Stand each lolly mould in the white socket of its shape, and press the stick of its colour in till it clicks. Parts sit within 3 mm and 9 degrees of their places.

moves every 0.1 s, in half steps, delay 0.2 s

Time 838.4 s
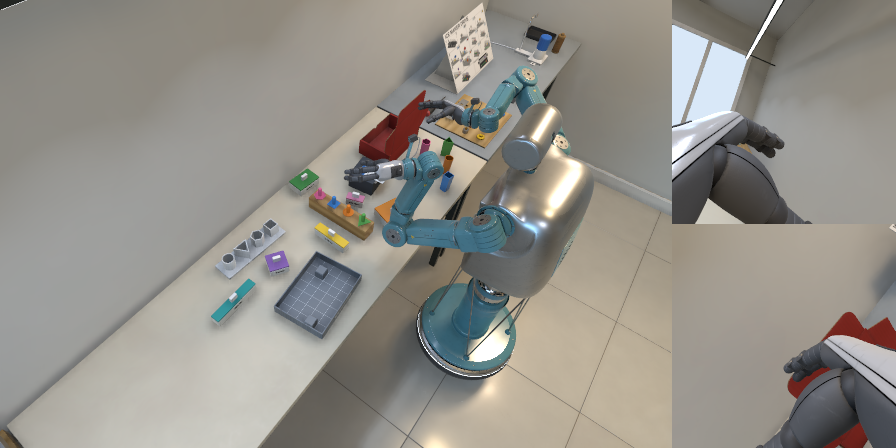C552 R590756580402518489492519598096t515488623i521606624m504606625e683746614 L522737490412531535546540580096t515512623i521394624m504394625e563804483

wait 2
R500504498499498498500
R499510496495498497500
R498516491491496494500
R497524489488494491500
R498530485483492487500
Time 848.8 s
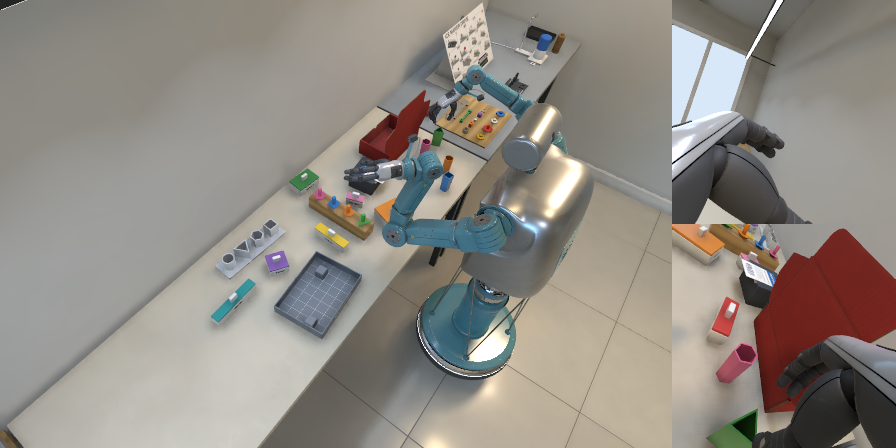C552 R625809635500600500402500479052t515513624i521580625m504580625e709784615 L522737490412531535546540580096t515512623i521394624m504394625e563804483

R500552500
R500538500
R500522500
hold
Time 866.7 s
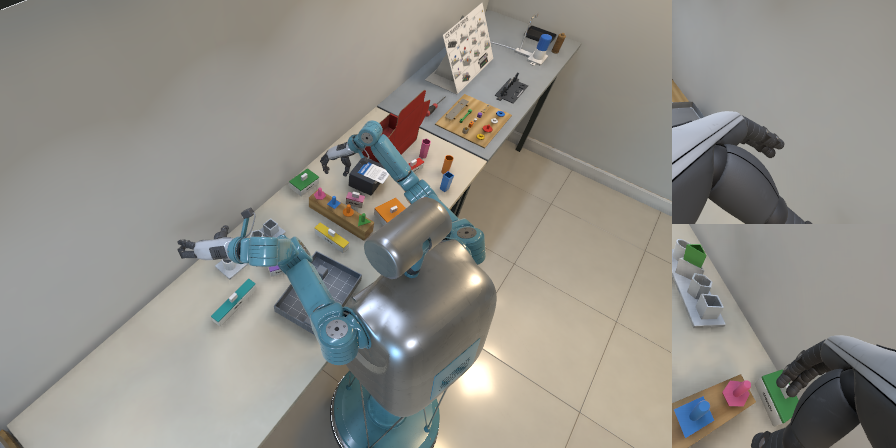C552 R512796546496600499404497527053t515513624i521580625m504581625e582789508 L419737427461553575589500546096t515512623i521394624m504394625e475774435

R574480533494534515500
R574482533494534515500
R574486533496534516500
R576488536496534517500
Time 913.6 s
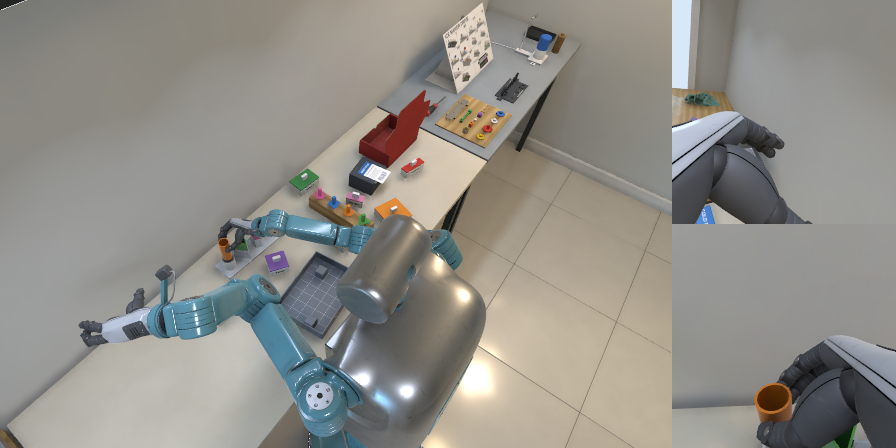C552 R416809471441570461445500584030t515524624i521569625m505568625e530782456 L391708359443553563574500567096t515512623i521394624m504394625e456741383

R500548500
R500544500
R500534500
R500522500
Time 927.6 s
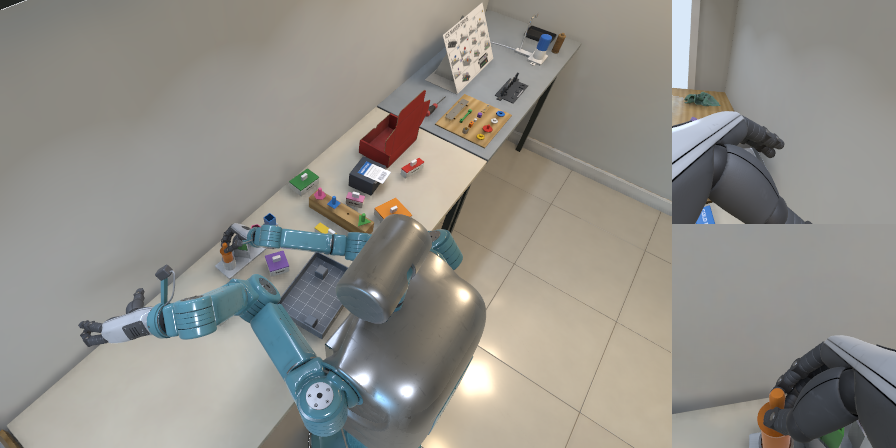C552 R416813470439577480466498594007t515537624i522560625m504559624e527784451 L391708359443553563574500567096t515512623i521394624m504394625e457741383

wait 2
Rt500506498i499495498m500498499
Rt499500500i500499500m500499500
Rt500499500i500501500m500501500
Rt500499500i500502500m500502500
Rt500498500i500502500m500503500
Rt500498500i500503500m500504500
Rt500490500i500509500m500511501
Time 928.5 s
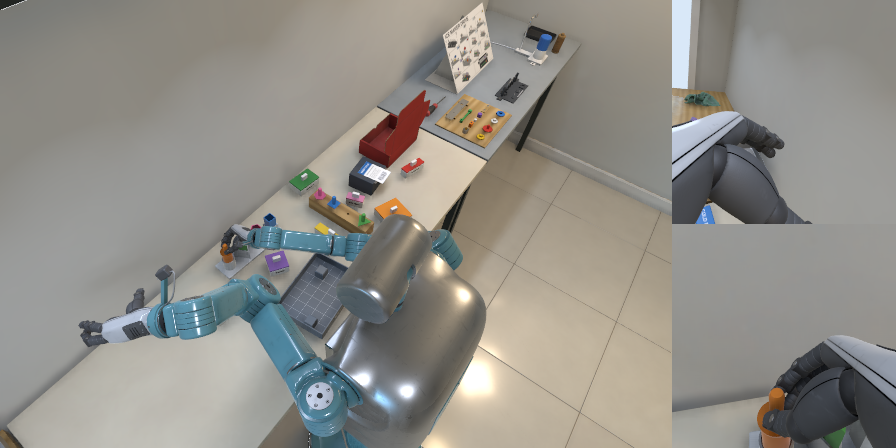C552 R416813470439577480466497594011t515535625i522562625m504560624e527784450 L391708359443553563574500567096t515512623i521394624m504394625e457741383

Rt500490500i500509500m500514501
Rm500513501
Rt500496500i500502500m500510501
Ri500499500
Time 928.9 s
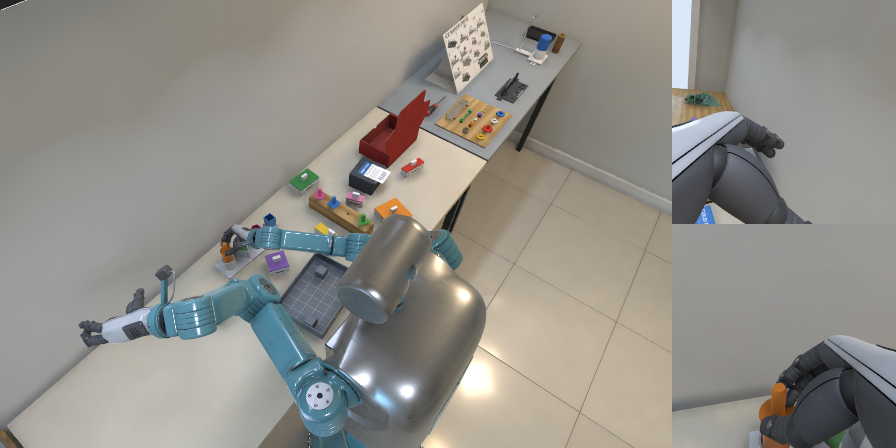C552 R416814470439577480466497594027t515527625i522569625m504568624e527784450 L391708359443553563574500567096t515512623i521394624m504394625e457741383

hold
Rm500495500
R500498500m500493500
R510484502
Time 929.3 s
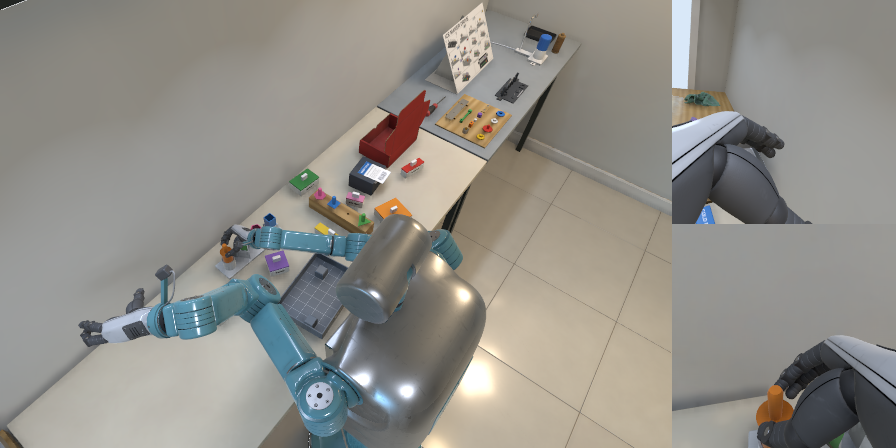C552 R416814470439577480466498594036t515524625i522571625m504578625e527784450 L391708359443553563574500567096t515512623i521394624m504394625e457741383

R525458508m500497500
R546442514500502500500e538504537
R569438522
R588450527500502500500
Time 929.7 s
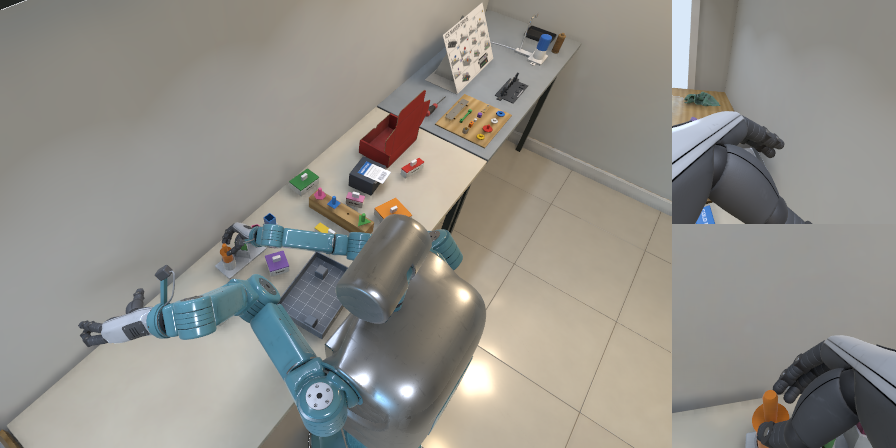C552 R418810471439577481466497594032t515523625i522570625m504571625e529785452 L391708359443553563574500567096t515512623i521394624m504394625e457741383

R600466529498504500500
R606484529498508500500
R610492530498508500500e595512530
R610498532499508498500e600506529
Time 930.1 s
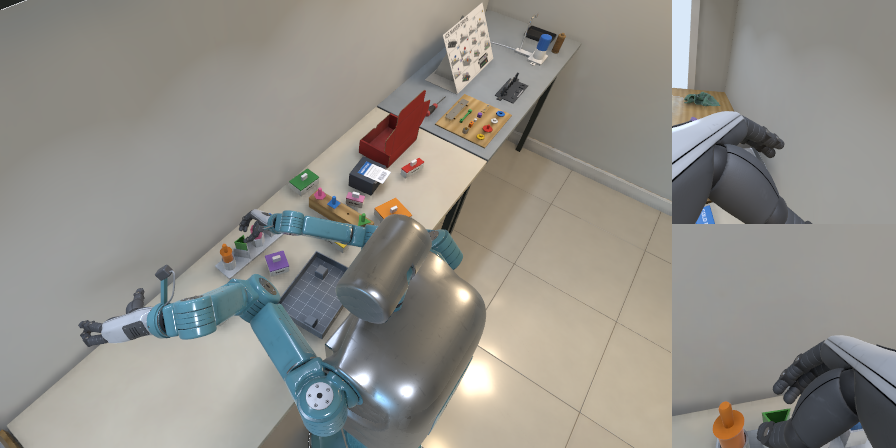C552 R436799476439577482469497595032t515523625i522570625m504571625e543787461 L391708359443553563574500567096t515512623i521394624m504394625e456741383

R610500532500508498500e601500524
R610502532500508500500
R610500532498508500500
R610500532498508500500
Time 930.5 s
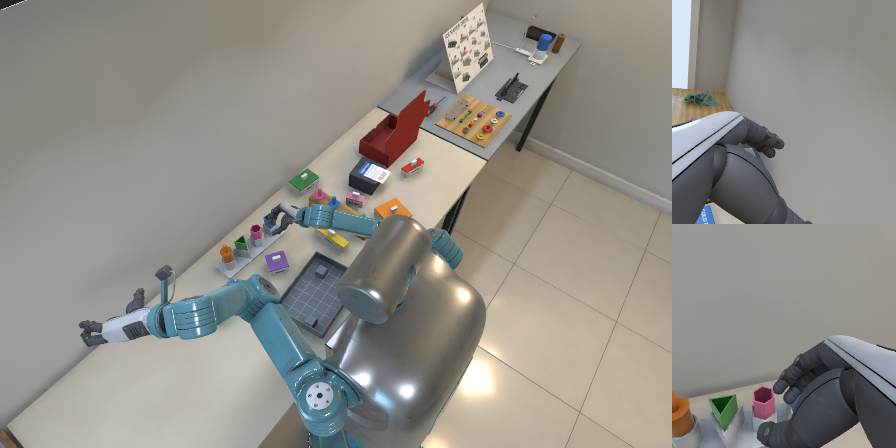C552 R459798483438577486475498597032t515523625i522570625m504571625e563789467 L391708359443553563574500567096t515512623i521394624m504394625e456741383

R610502532498510500500
R610502532499510498500e616454507
R610502532500508498500
R608500531500508500500
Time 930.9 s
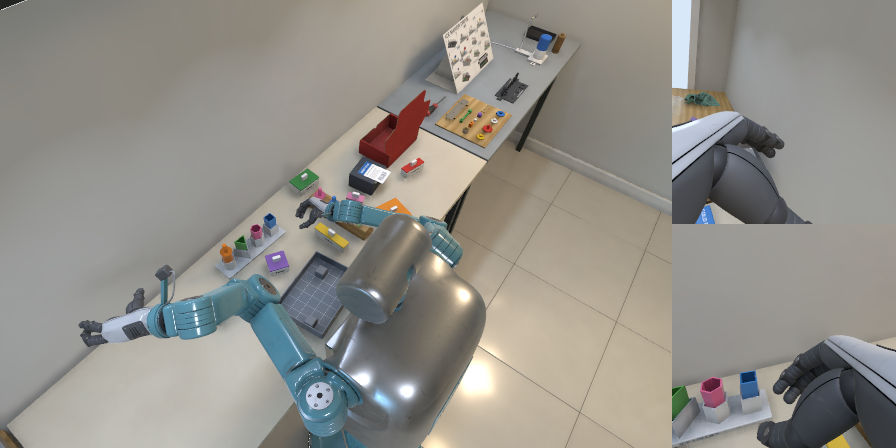C552 R485798490437577489482499598032t515523625i522570625m504571625e593783469 L391708359443553563574500567096t515512623i521394624m504394625e456741383

R602500528498508500500
R598500527498508500500e591450467
R600502528499508498500e580478444
R604502530500508498500
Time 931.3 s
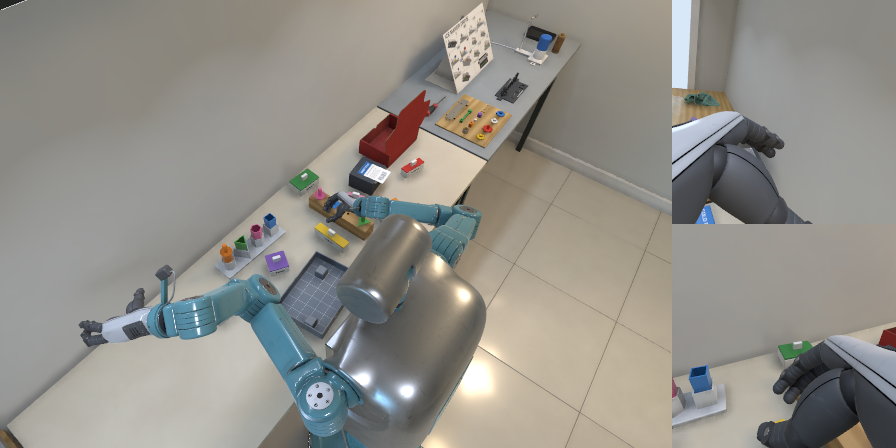C552 R505798496437577493487499599032t515523625i522570625m504571625e611771468 L391708359443553563574500567096t515512623i521394624m504394625e457741383

R608502531500508498500
R611504534500510498500
R611506534500510498500
R601514534500510500500
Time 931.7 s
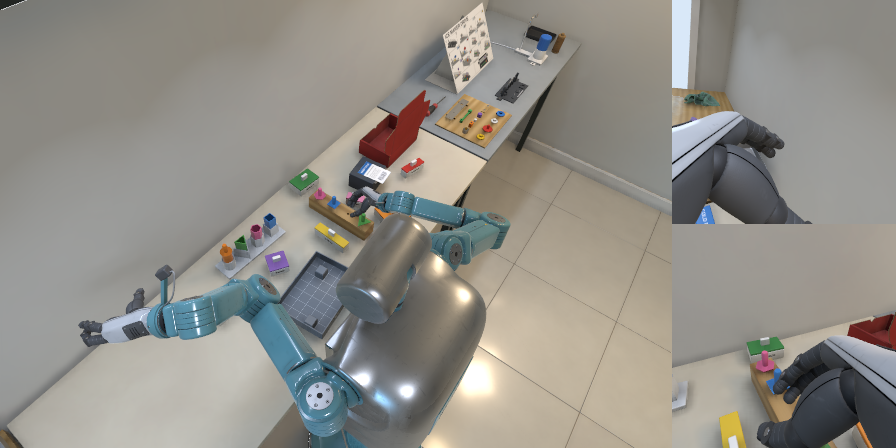C552 R529798503437577496493500600032t515523625i522570625m504571625e630768450 L391708359443553563574500567096t515512623i521394624m504394625e457741383

R573532529500508500500
R542540523e511496482
R517528513
hold
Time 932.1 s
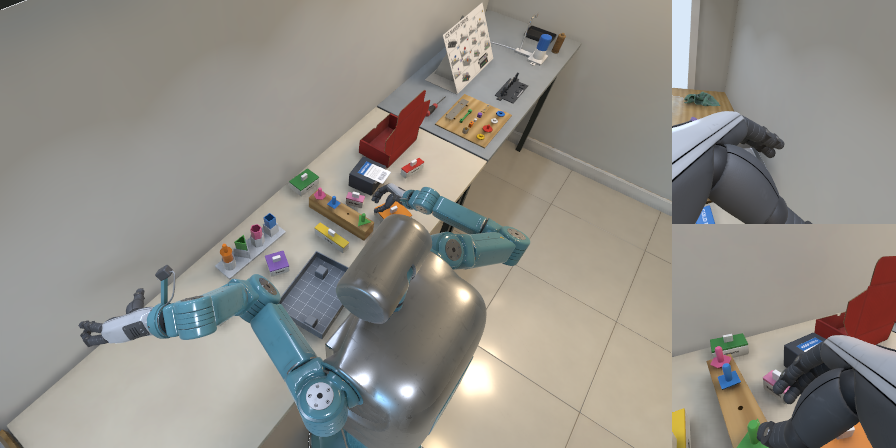C552 R546802509437577499499500600032t515523625i522570625m504571625e635767441 L391708359443553563574500567096t515512623i521394624m504394625e457741383

hold
hold
hold
R475530500500502500500
R453556498
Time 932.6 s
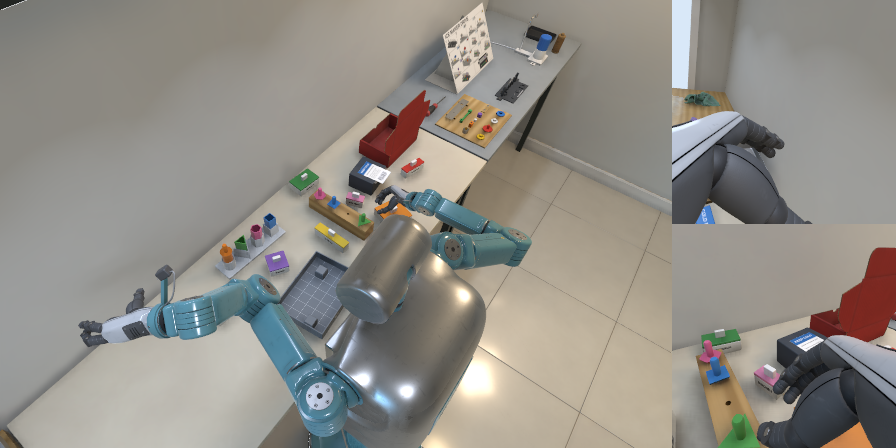C552 R548805511437578500499500600032t515523625i522570625m504571625e636766440 L391708359443553563574500567096t515512623i521394624m504394625e456741383

R449560499
R457552499
R467540500
R475530500
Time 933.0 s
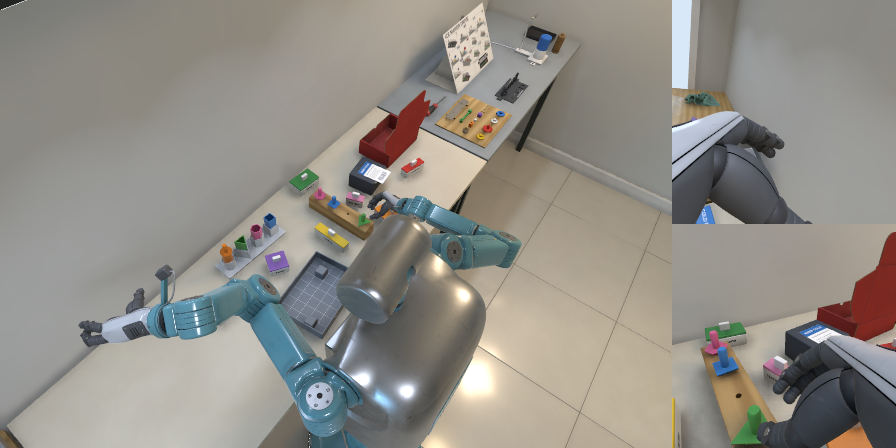C552 R541814511437578500500500600032t515523625i522570625m504571625e630774443 L391708359443553563574500567096t515512623i521394624m504394625e456741383

R487516501
hold
hold
Rt500503500i500498500m500497500
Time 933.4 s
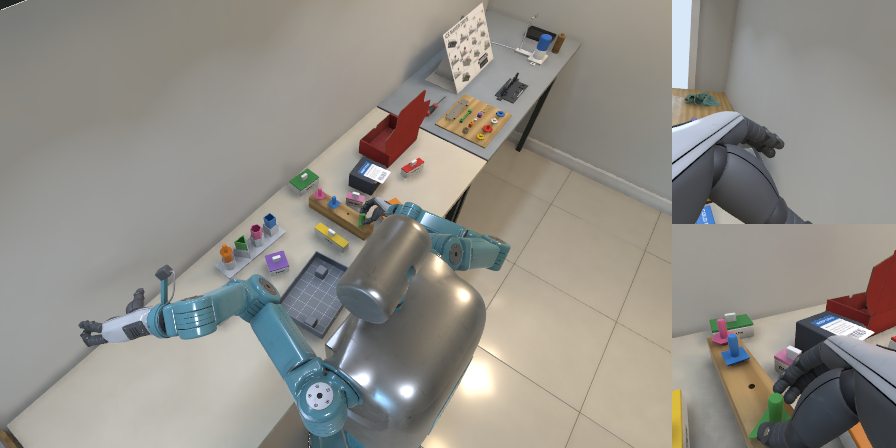C552 R535821511437578500500500600032t515523625i522570625m504571625e626779444 L391708359443553563574500567096t515512623i521394624m504394625e456741383

R500500500t500506500i500495500m500495500
Rm500495500
Rt500505500i500495500m500495500
Rt500505500i500495500m500495500
Rt500505500i500495500m500495500
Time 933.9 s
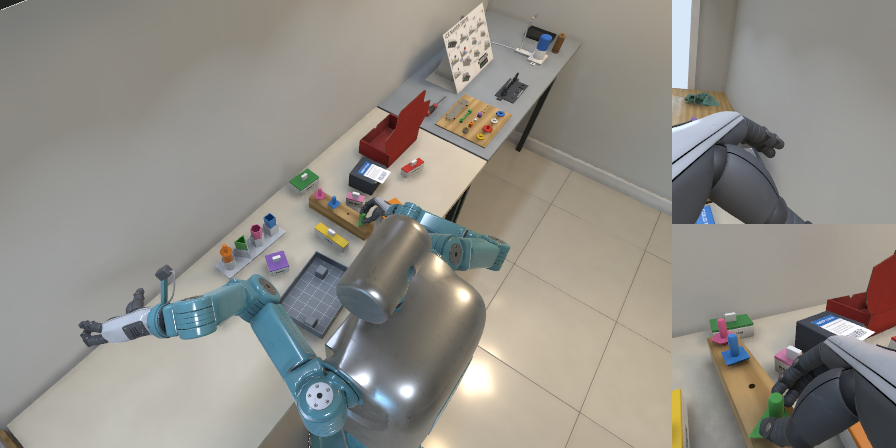C552 R535821511437578500500500600022t515529625i522566625m504566625e626779444 L391708359443553563574500567096t515512623i521394624m504394625e456741383

Rt500505500i500495500m500495500
Rt500505500i500495500m500495500
Ri500495500m500495500
Rt500504498i499498499m500499499
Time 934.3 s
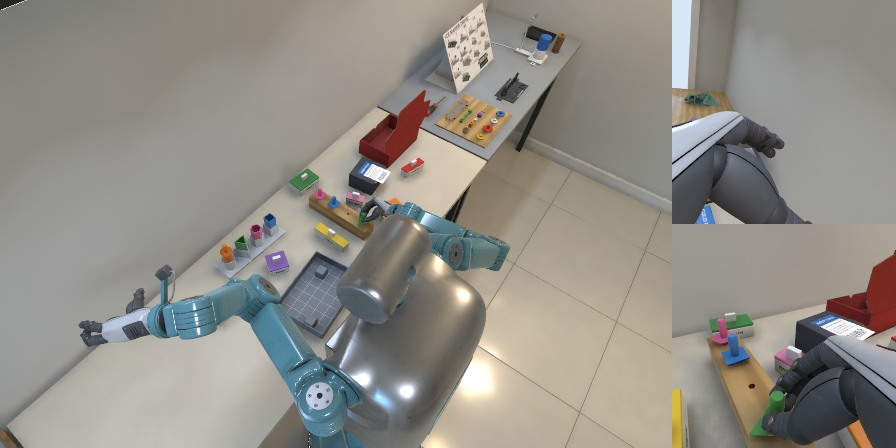C552 R535821511437578500500500600011t515534625i522560626m504560625e626779444 L391708359443553563574500567096t515512623i521394624m504394625e456741383

Rt501509497i499496498m500499499
Rt501514495i499494497m500497498
R500496500t501514495i500492497m500496498
R500470500t501513496
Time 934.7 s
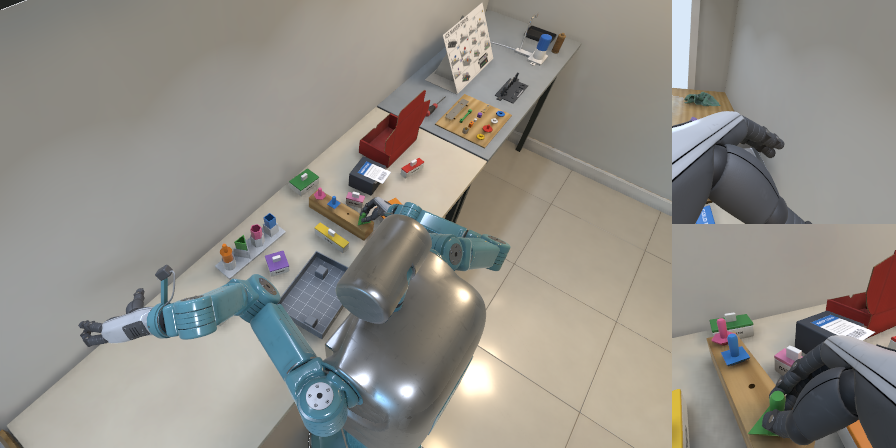C552 R535821511437578500500500600009t515535624i521559625m504559625e626779444 L391708359443553563574500567096t515512623i521394624m504394625e456741383

R500438500e514468518
R496412499498500500500
R486402497
R456412487500504500500
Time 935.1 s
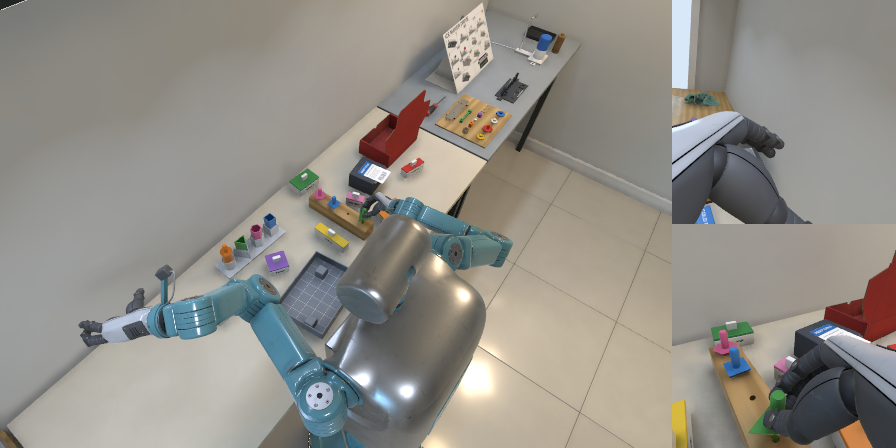C552 R536812511437578500500500600008t515536624i522559625m504559625e627776445 L391708359443553563574500567096t515512623i521394624m504394625e456741383

R425434479500510500500e458490568
R411458477500512500500
R411474477500514500500
R415484476500514500500e414518563
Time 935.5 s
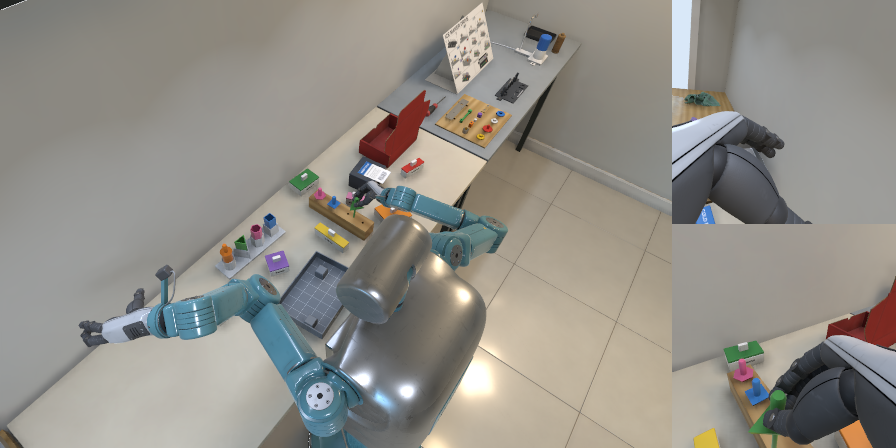C552 R522795507437578503506500600008t515536624i522559625m504559625e620771460 L391708359443553563574500567096t515512623i521394624m504394625e456741383

R417490479502514500500e395560533
R411494475500514500500e377580512
R400494472500514502500
R392494471500516502500
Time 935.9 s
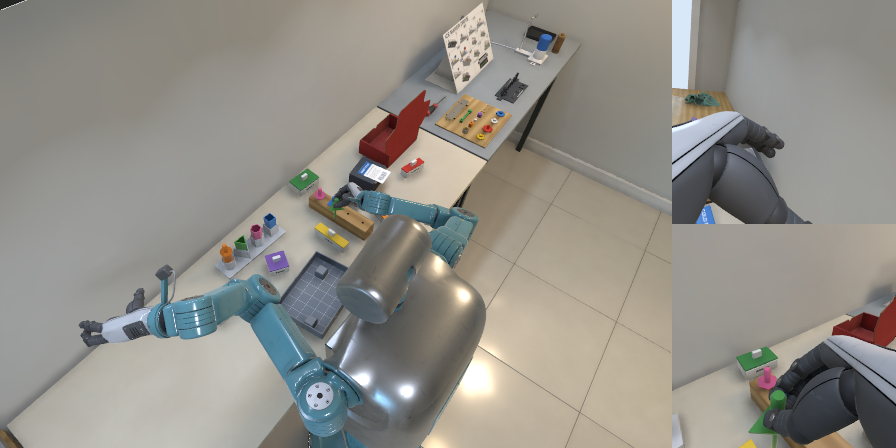C552 R507793503438578510516500599008t515536624i522559625m504559625e606776468 L391708359443553563574500567096t515512623i521394624m504394625e456741383

R390494468500516500500
R390492468500516500500
R390492470500516500500e362506484
R392494471500518500500e370494477
